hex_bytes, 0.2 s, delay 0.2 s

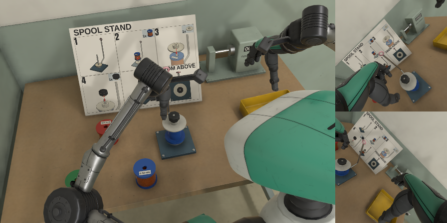R 226 544 656, 0 100 0, -40 0 92, 96, tips 15 -12 123, 21 106 124, 4 106 125, -13 107 122, -28 104 102. L -41 608 608, 0 100 -1, 6 -1 -100, 33, tips 15 -14 125, 15 -80 125, 6 -44 74, -10 -40 66, -21 -39 60. Base. Camera 795, -3 72 69, 100 5 0

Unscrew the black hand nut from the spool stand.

8008008008008008000008008008008008008008008008008008008008008008008887AA85F7F27F3846A5F800800800800800800800800800800800800800800800800800800
